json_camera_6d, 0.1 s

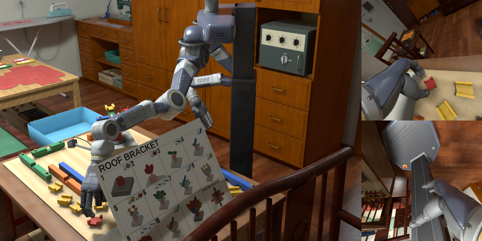R 111 -2 2112, 27 49 -83, 37 74 56, 96, tips 15 -12 123, 21 106 124, 4 106 125, -13 107 122, -28 104 102. L -265 264 1252, 2 93 38, 18 -37 91, 45, tips 15 -16 125, 24 -77 125, 6 -77 126, -10 -40 66, -21 -39 60. Base. Camera 1606, -3 -92 -40
{"right": {"position": [0.111, -0.002, 2.112], "rotation": [-0.888, 0.459, -0.014, 0.373, 0.738, 0.562], "gripper": 0.096, "thumb": [0.015, -0.012, 0.123], "index": [0.021, 0.106, 0.124], "middle": [0.004, 0.106, 0.125], "ring": [-0.013, 0.107, 0.122], "little": [-0.028, 0.104, 0.102]}, "left": {"position": [-0.265, 0.264, 1.252], "rotation": [-0.984, -0.049, 0.170, 0.176, -0.375, 0.910], "gripper": 0.045, "thumb": [0.015, -0.016, 0.125], "index": [0.024, -0.077, 0.125], "middle": [0.006, -0.077, 0.126], "ring": [-0.010, -0.040, 0.066], "little": [-0.021, -0.039, 0.060]}, "base": [0.000, 0.000, 0.000]}

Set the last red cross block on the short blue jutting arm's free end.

{"right": {"position": [0.111, -0.002, 2.112], "rotation": [-0.888, 0.459, -0.014, 0.373, 0.738, 0.562], "gripper": 0.096, "thumb": [0.015, -0.012, 0.123], "index": [0.021, 0.106, 0.124], "middle": [0.004, 0.106, 0.125], "ring": [-0.013, 0.107, 0.122], "little": [-0.028, 0.104, 0.102]}, "left": {"position": [-0.266, 0.276, 1.257], "rotation": [-0.984, -0.049, 0.171, 0.177, -0.375, 0.910], "gripper": 0.045, "thumb": [0.015, -0.016, 0.125], "index": [0.024, -0.076, 0.125], "middle": [0.006, -0.077, 0.126], "ring": [-0.010, -0.040, 0.066], "little": [-0.021, -0.039, 0.060]}, "base": [0.000, 0.000, 0.000]}
